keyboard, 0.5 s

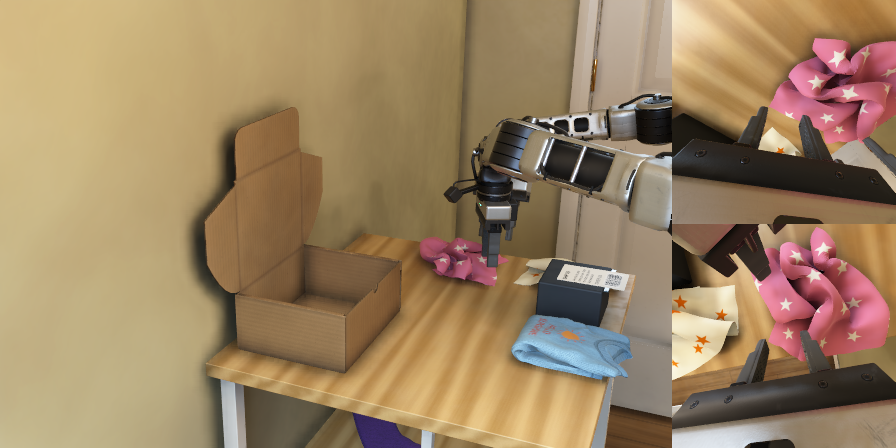R 333 593 1589, -15 94 -31, -91 0 42, 45. L 300 597 1471, 0 100 0, 0 0 100, 45. Base. Camera 652, 0 34 94, 100 0 0

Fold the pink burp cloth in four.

L> d10 f17 w5 e11 x7
